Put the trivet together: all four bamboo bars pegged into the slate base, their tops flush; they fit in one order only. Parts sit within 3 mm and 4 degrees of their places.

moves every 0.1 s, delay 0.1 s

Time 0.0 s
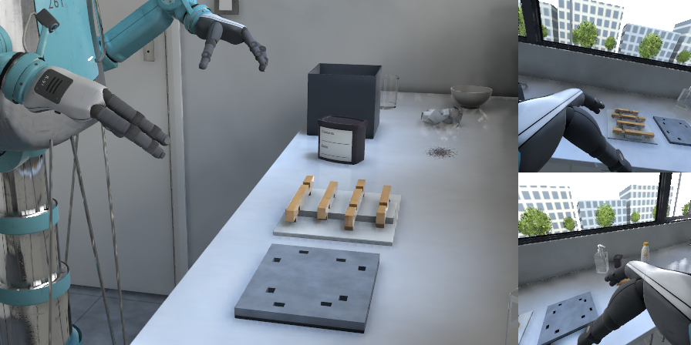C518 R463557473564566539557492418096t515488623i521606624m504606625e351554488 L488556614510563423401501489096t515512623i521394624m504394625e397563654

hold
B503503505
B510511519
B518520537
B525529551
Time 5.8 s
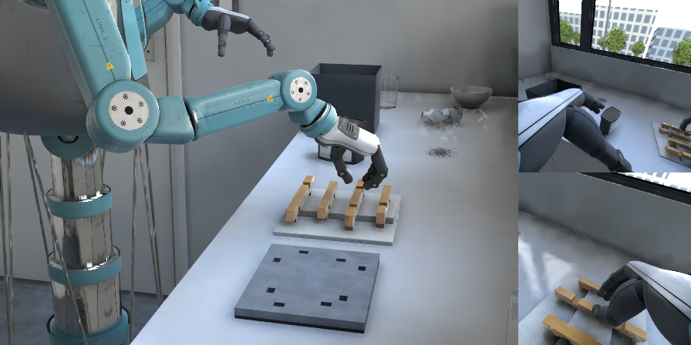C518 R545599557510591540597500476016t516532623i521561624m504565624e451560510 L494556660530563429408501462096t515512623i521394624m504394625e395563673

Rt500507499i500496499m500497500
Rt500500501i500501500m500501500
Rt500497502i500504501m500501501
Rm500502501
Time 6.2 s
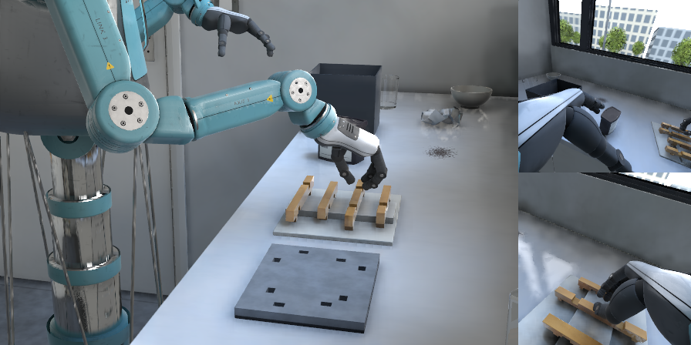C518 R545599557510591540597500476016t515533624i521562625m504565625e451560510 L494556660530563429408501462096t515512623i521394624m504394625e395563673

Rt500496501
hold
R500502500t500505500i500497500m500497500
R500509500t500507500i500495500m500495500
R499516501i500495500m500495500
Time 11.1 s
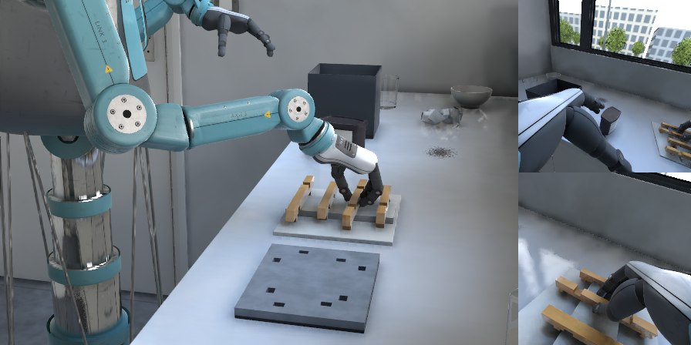C518 R544607558511591540597500474011t515533625i522560625m504560625e450561512 L494556660530563429408501462096t515512623i521394624m504394625e395563673

R500479498e503497492
R497469492e502494485
R493466484
R488474472
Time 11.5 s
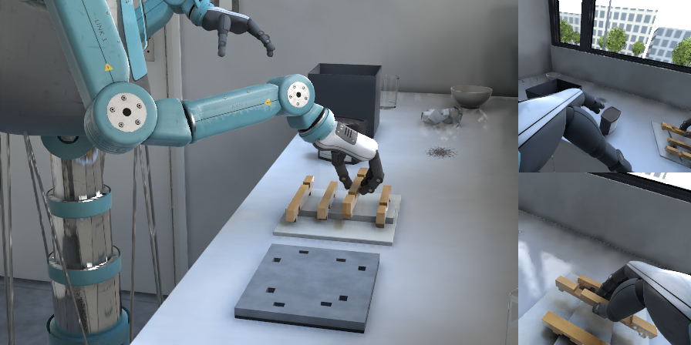C518 R544597556511591540597500474011t515533625i522560625m504560625e450559507 L494556660530563429408501462096t515512623i521394624m504394625e395563673

R483485461
R481493455500499500500
R480498454
R480500455
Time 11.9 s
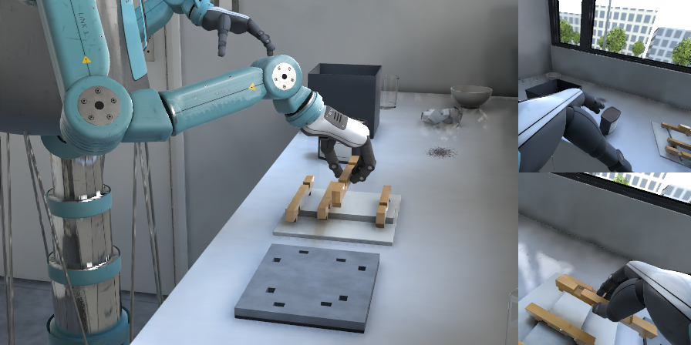C518 R536591539511591540597499475011t515533625i522560625m504560625e440554491 L494556660530563429408501462096t515512623i521394624m504394625e395563673

R481500455500499501500
R481500455
R480500454500499500500
R480501454
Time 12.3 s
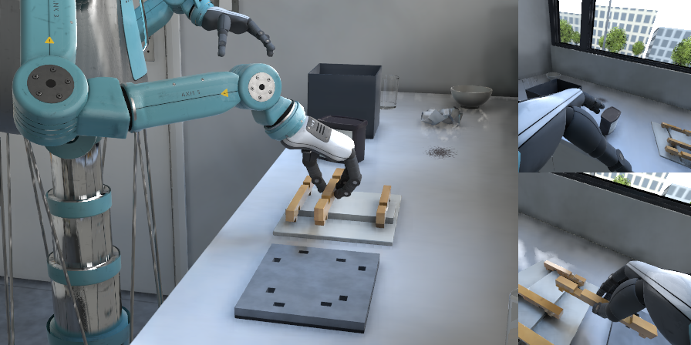C518 R527591519510591540597500476011t515533625i522560625m504560625e429543477 L494556660530563429408501462096t515512623i521394624m504394625e395563673

R480501454500499500500
R480501455
R481503456
R483509461500499501500
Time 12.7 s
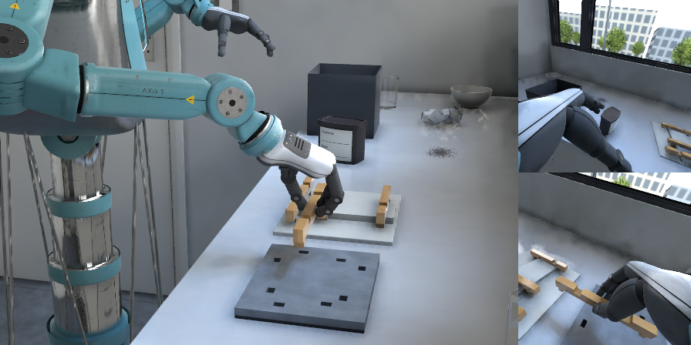C518 R518591500510591540597500477011t515533625i522560625m504560625e421529467 L494556660530563429408501462096t515512623i521394624m504394625e395563673

R486515468
R492519480e503490495
R497521492
R499517498
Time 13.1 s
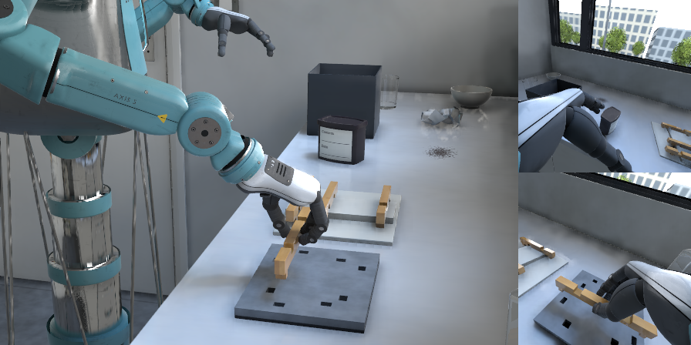C518 R513598488509591541598501478011t515533625i522560625m504560625e421524465 L494556660530563429408501462096t515512623i521394624m504394625e395563673

R499513500
R500508500
hold
R500501500
